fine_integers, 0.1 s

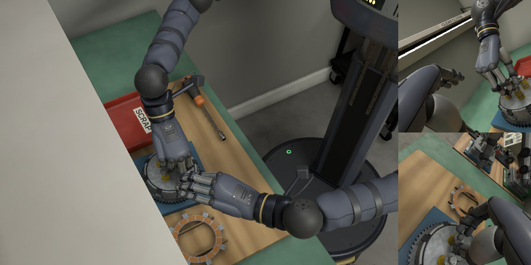R 556 -212 114, 0 0 -100, 45 89 -1, 13, tips 17 33 124, 23 60 125, 6 62 125, -10 42 57, -22 41 52. L 610 -92 185, 15 -60 -78, -19 76 -62, 96, tips 15 12 123, 21 -106 124, 4 -106 125, -13 -107 122, -28 -104 102. Base. Camera 999 203 1117, -44 -36 -82, -63 78 0
55605,-21205,11409,-7244,-30537,83,1336,1674,3266,12357,2338,6025,12466,562,6180,12501,-989,4158,5739,-2192,4077,5193,60979,-9224,18492,-3556,28763,-10008,9600,1508,1203,12308,2107,-10568,12423,401,-10621,12529,-1250,-10690,12154,-2811,-10438,10221,0,0,0

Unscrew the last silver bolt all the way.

55701,-21056,11378,-13985,-28113,21,1637,1554,3149,12407,2336,6221,12508,562,6276,12501,-990,4048,6241,-2085,3881,5543,61028,-9113,18439,-3563,28758,-10007,9600,1508,1203,12308,2107,-10567,12423,401,-10620,12530,-1250,-10691,12154,-2810,-10437,10222,15,-7,1
